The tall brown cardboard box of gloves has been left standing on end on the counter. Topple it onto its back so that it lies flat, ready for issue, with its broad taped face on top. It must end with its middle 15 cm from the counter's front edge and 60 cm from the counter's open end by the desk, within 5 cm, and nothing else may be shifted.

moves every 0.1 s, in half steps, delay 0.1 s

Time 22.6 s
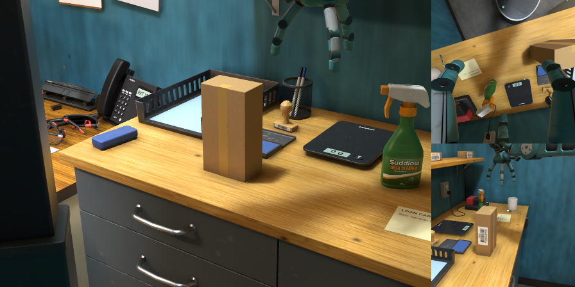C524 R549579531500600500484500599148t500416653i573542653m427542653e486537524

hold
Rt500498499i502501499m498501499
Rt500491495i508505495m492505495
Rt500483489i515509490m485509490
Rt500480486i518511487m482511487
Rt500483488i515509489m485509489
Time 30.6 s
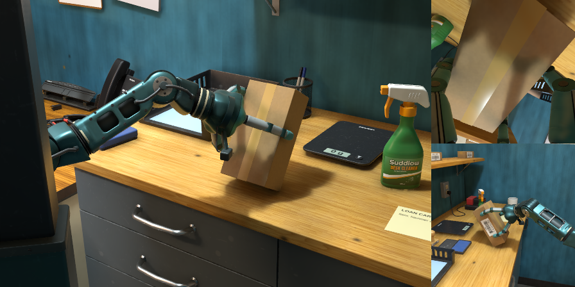C524 R520626554554556562424502565139t500407647i560535654m438536653e419612499

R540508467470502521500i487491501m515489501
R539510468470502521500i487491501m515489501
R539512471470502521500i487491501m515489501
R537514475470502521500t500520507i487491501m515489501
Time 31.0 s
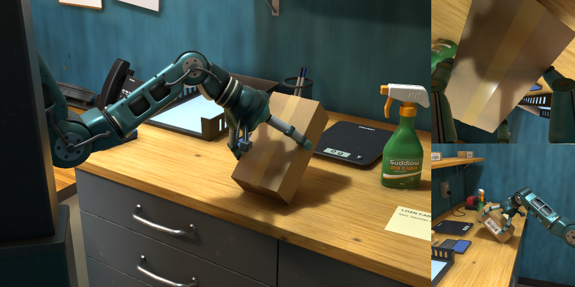C524 R528629546544577547424503565140t500406647i560535654m438536653e433608505

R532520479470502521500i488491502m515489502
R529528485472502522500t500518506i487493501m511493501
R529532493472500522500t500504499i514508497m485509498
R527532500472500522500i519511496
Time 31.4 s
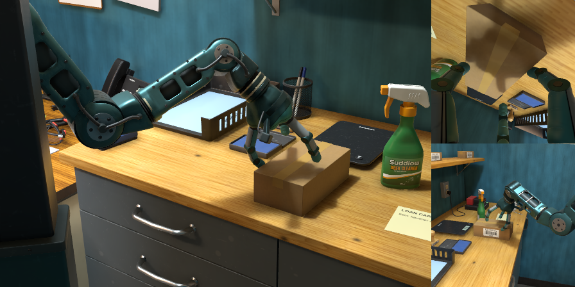C524 R535633541530591529424504565106t500426654i549528655m454527655e447601510

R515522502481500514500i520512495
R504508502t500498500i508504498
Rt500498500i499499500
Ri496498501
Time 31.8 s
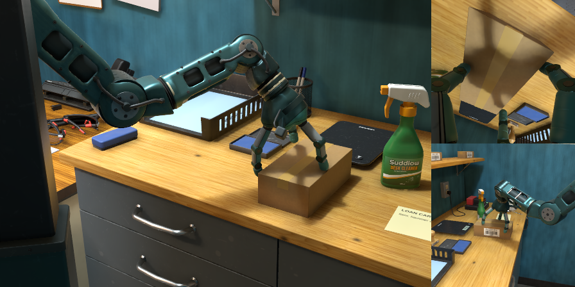C524 R539637541520597516423505564133t500427653i568539651m437536653e455595515

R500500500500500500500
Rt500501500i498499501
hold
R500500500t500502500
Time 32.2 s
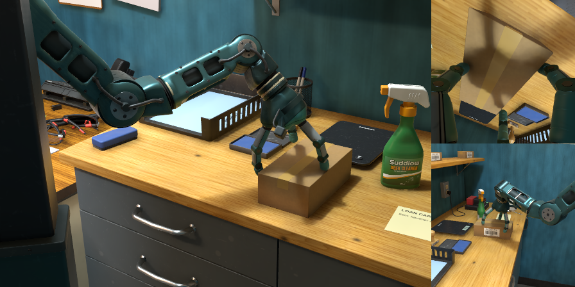C524 R539637541520597515423506564132t500425652i564537652m437536653e455595515

hold
R500498500t500498500i503502500m496502500
R500486500t500492500i507504500m493504500
R499470499t500496500i502501500m497502500
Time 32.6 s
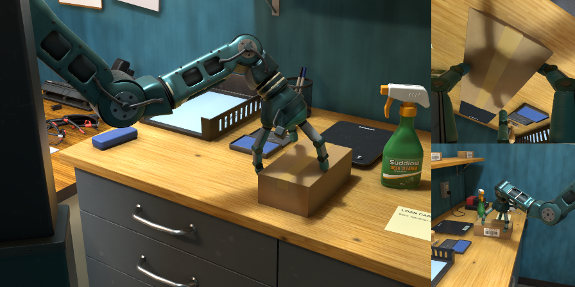C524 R539637541520597516423506564132t500426652i564537653m436537653e455595515

R495452497t500494500i505503500m495503500
R488436495t500499500i501501500m499501500
R478424493t500494499i506504499m494503499
R472424490t500490496i509505496m491505496
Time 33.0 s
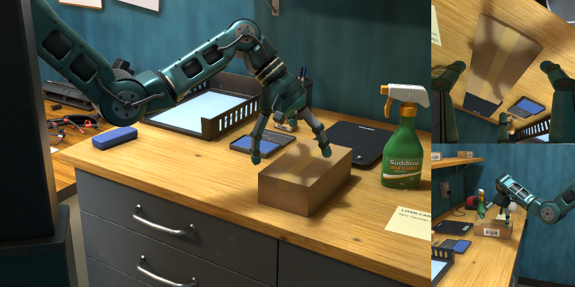C524 R538628540521597516423506564147t500418652i571541653m429541653e456594516

R474440491t500485492i513508492m487508492
R481458493i510506492m489506492
R489480496t500493495
hold
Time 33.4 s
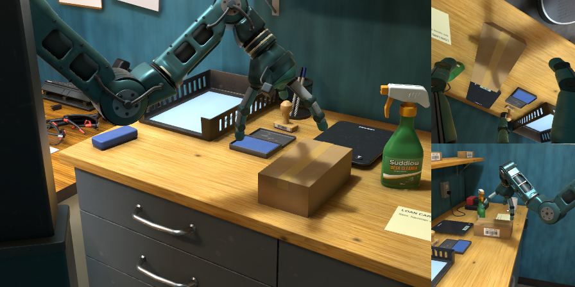C524 R532614538521597516423506564148t500404646i582547646m418547646e456594516

R500500500
hold
hold
hold
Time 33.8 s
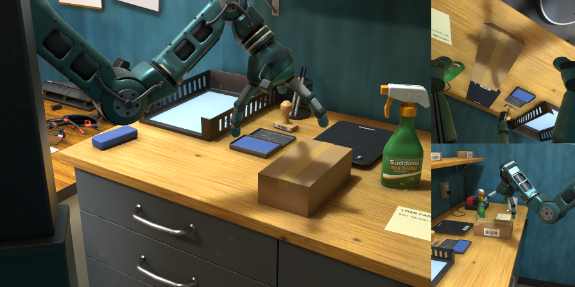C524 R532614538520597516423506564148t500401643i585549644m415549644e456594516

hold
hold
hold
hold
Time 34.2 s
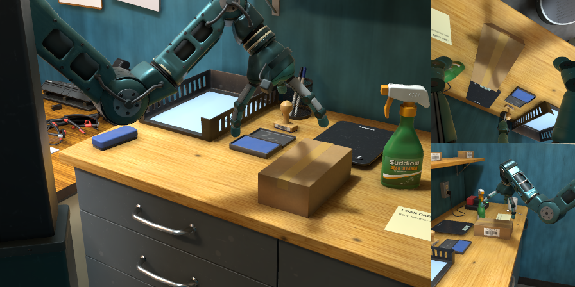C524 R532614538520597516423506564148t500401643i585549644m415549644e456594516

hold
hold
hold
hold
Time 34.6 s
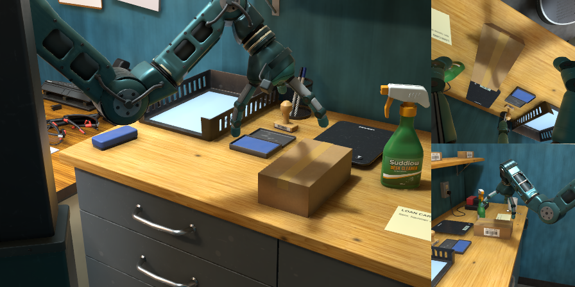C524 R532614538520597516423506564148t500401643i585549644m415549644e456594516

done
